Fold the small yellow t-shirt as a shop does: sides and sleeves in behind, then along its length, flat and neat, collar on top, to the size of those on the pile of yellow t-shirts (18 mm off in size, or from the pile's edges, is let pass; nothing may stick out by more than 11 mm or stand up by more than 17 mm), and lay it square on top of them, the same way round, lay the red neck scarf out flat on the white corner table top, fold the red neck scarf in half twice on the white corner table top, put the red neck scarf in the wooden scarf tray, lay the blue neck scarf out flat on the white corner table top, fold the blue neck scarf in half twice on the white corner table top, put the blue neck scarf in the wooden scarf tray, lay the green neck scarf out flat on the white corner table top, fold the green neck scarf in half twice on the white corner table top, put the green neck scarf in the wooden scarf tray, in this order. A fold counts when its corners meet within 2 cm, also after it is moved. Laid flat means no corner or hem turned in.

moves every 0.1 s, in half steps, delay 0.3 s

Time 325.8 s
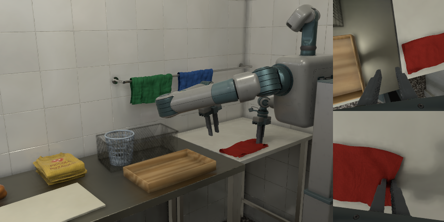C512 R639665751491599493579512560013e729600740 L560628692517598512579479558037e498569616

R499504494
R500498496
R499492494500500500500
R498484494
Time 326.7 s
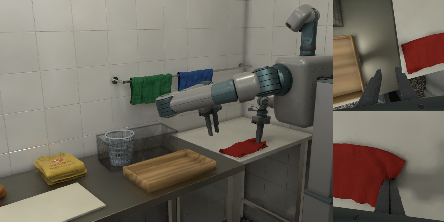C512 R637663749489599492579514560002e729600740 L560628692517598512579479558037e498569616

hold
R502508500498500502500
R502518500498500504516
R502516498497500506500
R500508496495500508530
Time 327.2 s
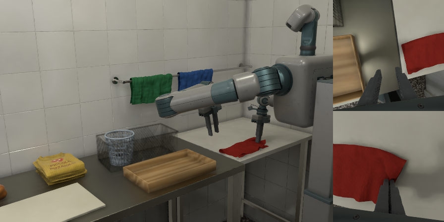C512 R637662749489599492579514560002e728599740 L560628692517598512579479558037e498569616

R493500491493500511500
R487496485493500509530
R476496478495500506500e490502501
R478502480498500502534
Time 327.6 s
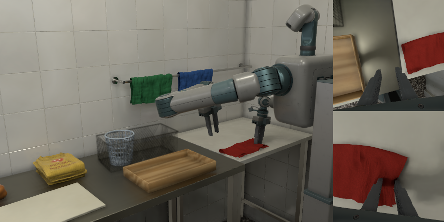C512 R637664749486599490578517560040e730600739 L560628692517598512579479558037e498569616

R468500473502500498500 L502498502500498500500
R474508478507500489520
R472510474509500487500
R478514480511500485500
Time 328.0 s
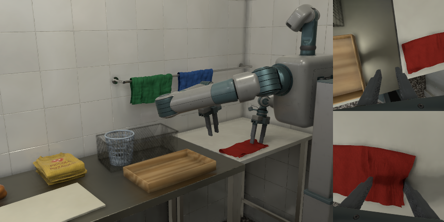C512 R633662745482597487577522559096e729600740 L560628692517598512579479558037e498569616

R480512482511500487500
R487512485511500487492
R495510492
R504508500504500496485
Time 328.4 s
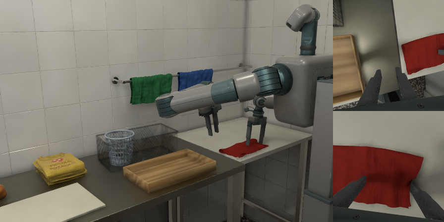C512 R630663743490599493579512560116e721602741 L560628693517598512579479558037e498569616

R510504503
R512504505500500500491
R513504507
R513502507498500500492
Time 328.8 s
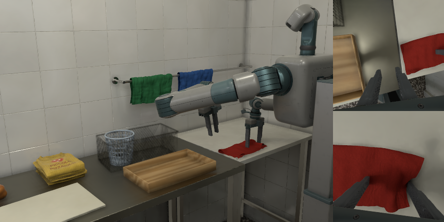C512 R628665742496600498580504560099e715603741 L560628692517598512578479558037e498569616

R513502507
R513502507498500500491
R515502507
R515502507500500502490
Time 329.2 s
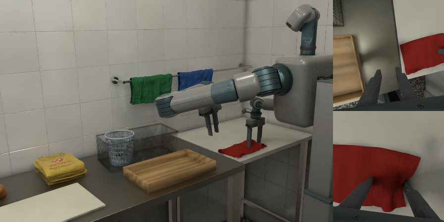C512 R629665743497600498580504560082e716603741 L560628692517598512578479558037e498569616

R515502507500500502490
R513502507498500502493
R513502507
R513502507
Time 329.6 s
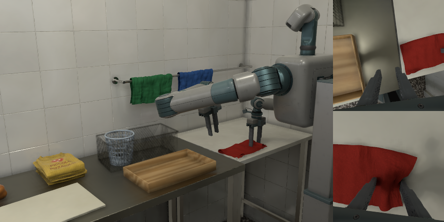C512 R631665744497600498580504560063e718602741 L560628692517598512578479558037e498569616

hold
hold
hold
hold
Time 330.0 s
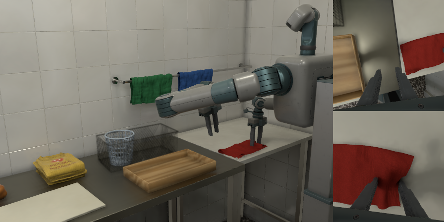C512 R633665746496600497579505560055e720602741 L560628692517598512578479558037e498569616

R504504500502500498500
R502506500504500496497
R502506500503500494500
R502508498504500496497
hold
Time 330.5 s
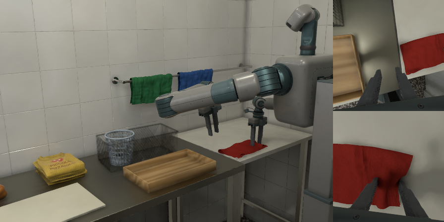C512 R633665746496600497580505560055e721601741 L560628692517598512578479558037e498569616

R500506496500500498496
R498506496498500500500
R498506494498500500495
hold
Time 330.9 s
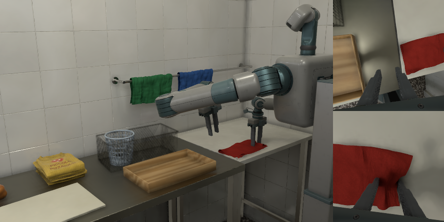C512 R633665746499600500580501560050e719602741 L560628692517598512579479558037e498569616

R498506494498500500495
R498506494
R498506494498500502496
R498506494
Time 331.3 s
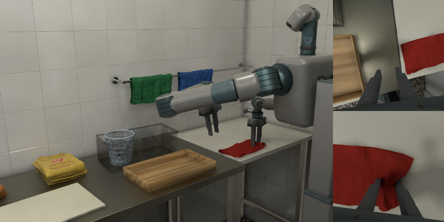C512 R633665746499600500580501560041e719602741 L560628692517598512579479558037e498569616

R498506494498500502495
R497506492
hold
hold
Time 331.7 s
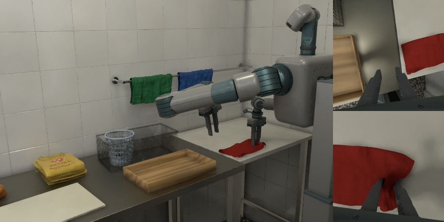C512 R632665746498600499580502560033e719602741 L560628692517598512579479558037e498569616

hold
hold
R499506494498498500493
R497506492498498500490
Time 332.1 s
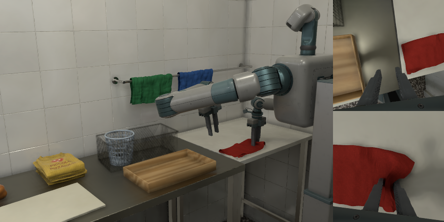C512 R632665745498600499580502560028e718602741 L560628692517598512579479558037e498569616

R497506492498500500494
R497506492498500500493
R498506494
R498506494498500500493
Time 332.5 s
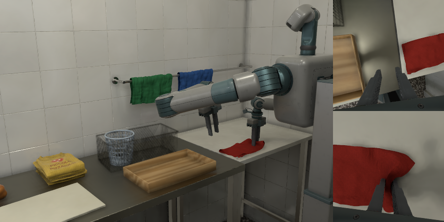C512 R632665745497600499580503561018e718602741 L560628692517598512578479558037e498569616

R499506494498500500493
R499506494500500500494
R502506496500500500494
R502504496500500500495
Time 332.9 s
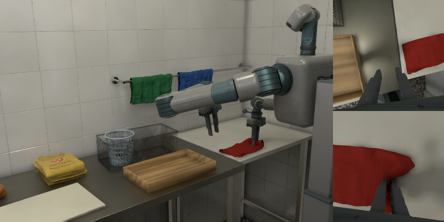C512 R631665745497600498580503560011e718602741 L560628692517598512579479558037e498569616

R502498496
R499488494
R498476494
R493466493
R496470494
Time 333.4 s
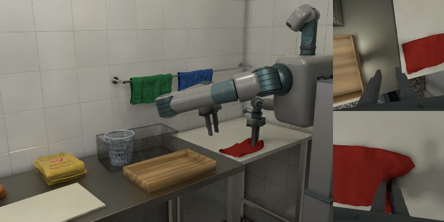C512 R631665744497600499580503560011e718603741 L560628692517598512578479558037e498569616

hold
hold
hold
hold
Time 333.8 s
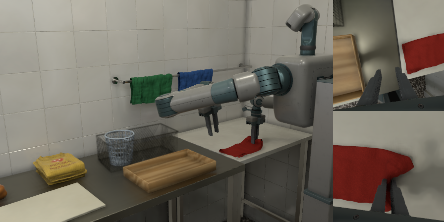C512 R630661744497600498580503560011e717602742 L560628692517598512578479558037e498569616

R498490496500500498500 L498498494
R495482492502500496500 L493498493
R491472489504498496500 L489496489
R487466485505498494500 L485496485500500502500
R482462481505498494500e458476522 L483494483
R478460480505498492500e448464530 L480494482498500502500
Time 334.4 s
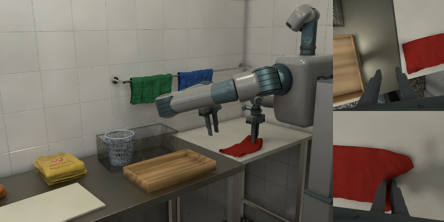C512 R630660743498600498580503560011e715601742 L559628692517598512579479558037e498569615

R474458476505498490500e441452535 L478492482
R469458470507498489500e433450534 L476492480498500502500
R465460465507498489500e424450530 L474492478
R463464463507498489500e418450527 L476494476498500502500
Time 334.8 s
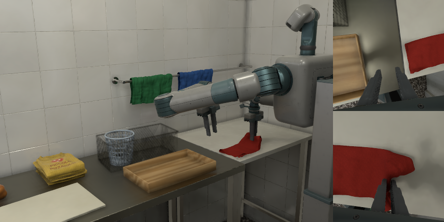C512 R627654741501600502579498561011e710598745 L557627690516598512579480558037e497568612

R458472459507498487500e409452522 L474492476
R456480458507498487500e407452518 L474492476498500502500
R454490456509500487500e403456510 L472492478
R454496458509500489500e402458504 L472492478498500504500
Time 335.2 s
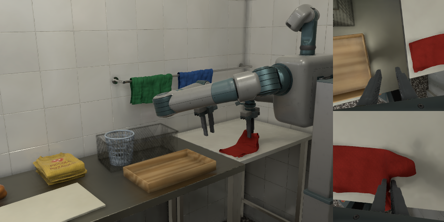C512 R621648736507600506578491562011e699590750 L552626687515598511579481559037e496566608

R454506458509498489500e404462498 L474492478
R458514459507498489500e407464494 L474492478
R461522463507498489500e409466490 L474492478498500502500
R465528465507498489500e415468487 L476492478
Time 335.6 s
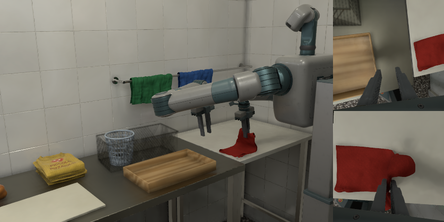C512 R614646729514598510577482562011e683583752 L548625683514598511579482559037e495564603

R469532470507498491500e420470485 L478492480498500502500
R474532474507498491500e428472484 L480492482498500502500
R480532480505498494500e440486481 L483492483
R485530483505500494500e450496480 L483492485498500502500
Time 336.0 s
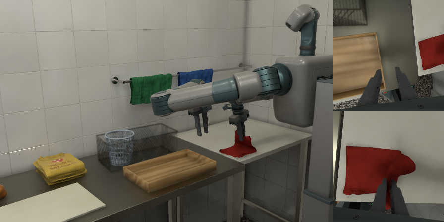C512 R607649723521597515574474562011e668578751 L543624680513599510579484559037e494562599

R489528487505500494500e462510479 L485494487
R491524489 L489494489
R495516492
hold
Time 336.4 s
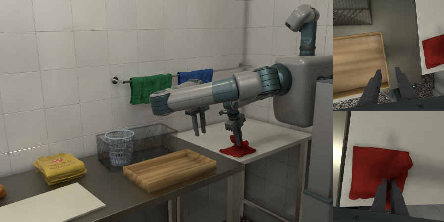C512 R602655720525595519572469561011e658574748 L539624677512599509579485559037e493561595

hold
hold
hold
hold
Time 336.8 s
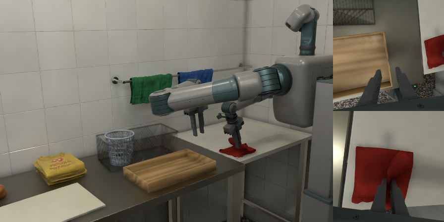C512 R601658718527594520572466561011e655576746 L538623676512599509579485559037e493560594

hold
R504498502 L504498500
hold
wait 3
R499500494
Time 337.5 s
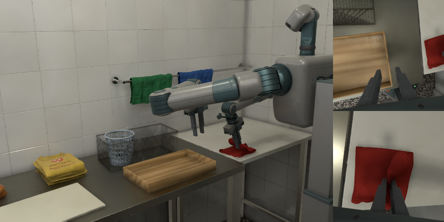C512 R601658718527594520572466561011e655576746 L538623676512599509579485559037e493560594

R495500490
R491500487
R487500485498500502500
R485500483
R484500481496500504500
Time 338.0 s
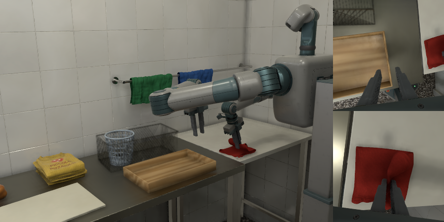C512 R601658718527594520572466561011e654576746 L538623676512599509579486559037e493560594

R486500481
R489500483496500504515
R489500485495500508500
R487502485491500515531
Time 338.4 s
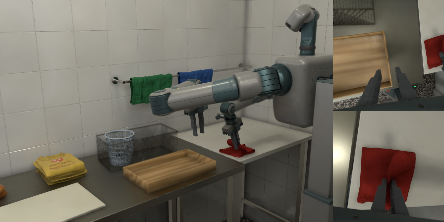C512 R598658715526594519572467561011e652577745 L538623676512599509579486559037e493560594

R482502481486500521500
R480502480482498526520
R476502478480500526500
R476502478482500524504
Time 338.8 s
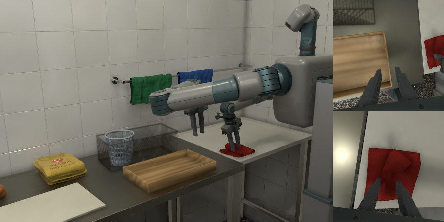C512 R595659713523596517573472562050e652578744 L538623676512599509579485559037e493560594

R480502482487500517500
R487500485493500513500 L502498500
R493498491497500506500
hold
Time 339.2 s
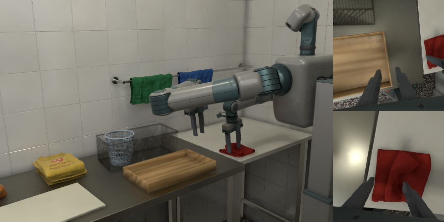C512 R592659710509599507576488564075e659581746 L538623676512599509579485559037e493560594

R502498500
hold
hold
hold
